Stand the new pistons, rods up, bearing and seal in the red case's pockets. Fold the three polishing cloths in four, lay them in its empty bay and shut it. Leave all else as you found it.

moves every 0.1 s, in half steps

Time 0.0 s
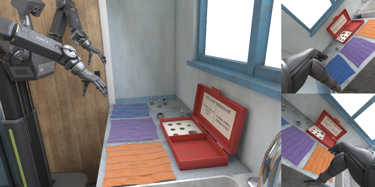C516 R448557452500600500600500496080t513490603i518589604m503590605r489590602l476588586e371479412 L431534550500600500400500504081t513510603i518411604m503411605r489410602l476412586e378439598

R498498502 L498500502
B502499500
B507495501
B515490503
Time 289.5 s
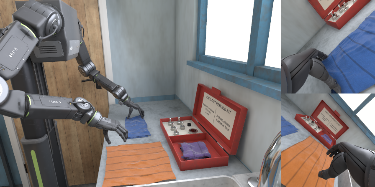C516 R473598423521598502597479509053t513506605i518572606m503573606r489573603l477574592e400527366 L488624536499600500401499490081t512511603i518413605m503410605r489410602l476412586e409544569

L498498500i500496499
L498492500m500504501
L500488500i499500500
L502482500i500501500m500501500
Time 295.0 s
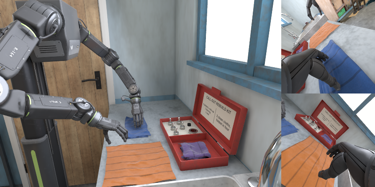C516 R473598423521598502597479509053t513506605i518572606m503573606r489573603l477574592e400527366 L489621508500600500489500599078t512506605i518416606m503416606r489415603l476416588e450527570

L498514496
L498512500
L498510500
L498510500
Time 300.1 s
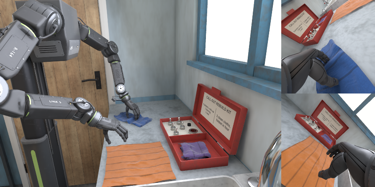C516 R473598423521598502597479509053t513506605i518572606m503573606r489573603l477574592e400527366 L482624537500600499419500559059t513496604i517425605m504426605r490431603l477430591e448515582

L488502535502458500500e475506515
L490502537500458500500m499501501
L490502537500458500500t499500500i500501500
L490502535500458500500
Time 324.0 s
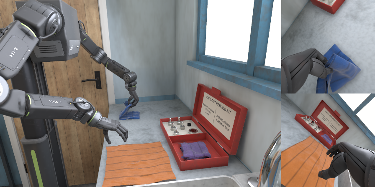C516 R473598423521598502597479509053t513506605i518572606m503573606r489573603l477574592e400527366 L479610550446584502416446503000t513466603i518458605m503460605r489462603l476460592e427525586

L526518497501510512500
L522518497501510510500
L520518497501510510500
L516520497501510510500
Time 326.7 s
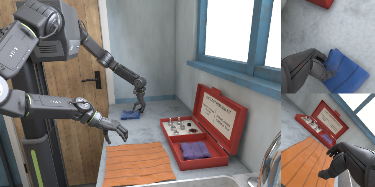C516 R473598423521598502597479509053t513506605i518572606m503573606r489573603l477574592e400527366 L488619549436576510425435512020t512477605i518446605m504445605r489446602l476444592e440531574

L504496500t500501500i500498500r500497500
L506496500r500498500
L506496500
L510496499500498498500
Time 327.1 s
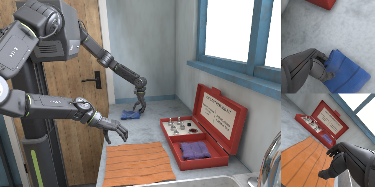C516 R473598423521598502597479509053t513506605i518572606m503573606r489573603l477574592e400527366 L489618549436577510424436511023t513479605i518443605m503443605r489443602l477442592e441531573

L512496499500496496500
L514494501
L514494501500496496500
L514494501500496496500
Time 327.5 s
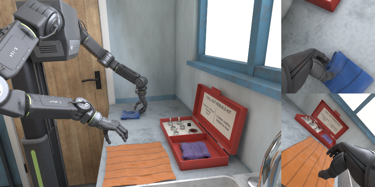C516 R473598423521598502597479509053t513506605i518572606m503573606r489573603l477574592e400527366 L492617549438578509423437510023t512479605i518443605m503443605r489443602l477441592e442531573

L514494499500496494500
L514492499500496494500
L514492501500496494500
L512492501500494496500
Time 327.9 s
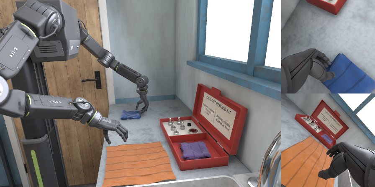C516 R473598423521598502597479509053t513506605i518572606m503573606r489573603l477574592e400527366 L495616549440580507421440508023t512479605i518443605m503443605r489443602l477441592e442531573

L512492501500494494500
L512488501499496490500
L510484501499496486500
L508478502499496482500
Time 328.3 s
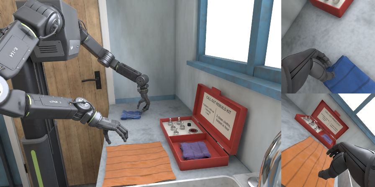C516 R473598423521598502597479509053t513506605i518572606m503573606r489573603l477574592e400527366 L497615549444583505418444506023t512479605i518443605m503443605r489443602l477441592e442530574

L506476502497496480500
L506476502499496480500
L506478502499496480500
L504484500
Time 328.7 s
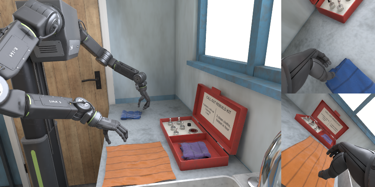C516 R473598423521598502597479509053t513506605i518572606m503573606r489573603l477574592e400527366 L499611549454589503412454504023t512479605i518443605m503443605r489443602l477441592e438529578

hold
hold
hold
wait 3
R500502504500496500500t500503500i500497500m500495500r500495500l500494500 L496494500498500496500
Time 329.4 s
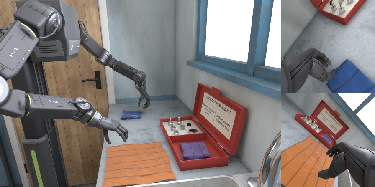C516 R473598423521598502597479509053t513506605i518572606m503573606r489573603l477574592e400527366 L500610549456590503410456504023t512479605i518443605m503443605r489443602l477441592e437528579

R504506508498490502500 L492490500498500492500
R509510516498480504500t500504500i500496500m500495500r500495500l500495500 L488484503499500488500
R511514523496472504500t500503500i500496500m500497500 L486478505499500484500
R514518529496466506500t500504500 L484474505499500482500
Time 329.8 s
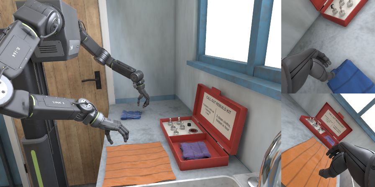C516 R475600426519598503596481519044t513510605i518568606m503567606r489567603l477568592e404528365 L498608549461592502408461504023t512479605i518443605m503443605r489443602l477441592e433527582

R516522531496462506500t500504499m500498499 L482470505499500478500
R518522533496460506500t501514498i500493499m500495499 L480470505499500478500
R518522533498460506500t500502500i500498500m500499500 L480470503499500478500e462476532
R518522533498460506500t500497501i500501500m500501501 L478470503499500476500
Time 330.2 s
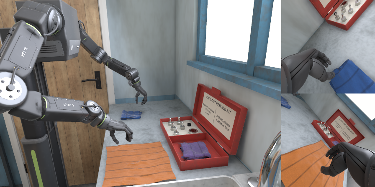C516 R478604431514599504590485541031t513519604i518562605m503563605r489567603l477568592e413528365 L496603550474596501404474504023t512479605i518443605m503443605r489443602l477441592e427524587

R518522531496460506500m500502500 L476472503497500476500t500503500i500497500m500497500r500497500l500497500
R518522531496460506500t500497500 L472474503497500478500t500508500i500491500m500492500r500491500l500491500
R520522533496460508500 L470478502497500482500t500513500i500486500m500487500r500489500l500487500
R520522533496460508500 L468482500499500486500t500513500i500488500m500488500r500488500l501489500
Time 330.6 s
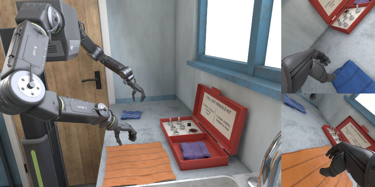C516 R481608437510599505578489561039t513514605i518565606m503565605r489567603l477568592e425529365 L492599551487599500401487505038t512486605i518435605m503435605r489435602l476433592e420520592

R520522533496460508500 L466486500499500488500t500508500
R518520529496460506500 L466490498499502488500
R515520527498464506500 L464492498499502490500l500498500
R513520521498470504500 L464492498499502490500
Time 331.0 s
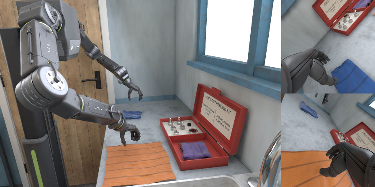C516 R484612443504600504562494578039t513513605i518565606m503565605r489567603l477568592e439527368 L487597551494600500400494505053t512494605i518428605m503428605r489427602l477426592e414518594

R511520517496476504500 L464492498499500490500
R509522514496480504500 L462494498499500490500
R509524514496482502500 L464494498499502488500
R509526512496482502500 L464494496499502488500
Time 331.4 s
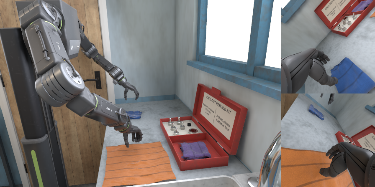C516 R486616445502600503552497586039t513513605i518565606m503565605r489567603l477568592e449526372 L481596551500600500400500506053t512494605i518428605m503428605r489427602l477425592e408515596

R509526510496482502500 L464494496499502490500
R508524508494484502500 L464492498499502490500
R506522506496488502500 L464492498499502490500
R504516504 L464492498499502490500
